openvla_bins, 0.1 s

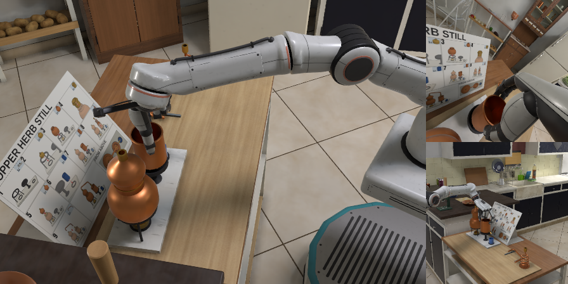R -171 -20 1170, 4 70 72, -28 -68 68, 76, tips 21 16 177, 34 114 178, 9 114 178, -14 61 79, -31 59 73. Camera 1788, -3 -69 -72

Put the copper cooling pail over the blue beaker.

128 129 128 128 127 129 115 128 128 128 128 128 128 128 128 128 128 128 128 128 128 128
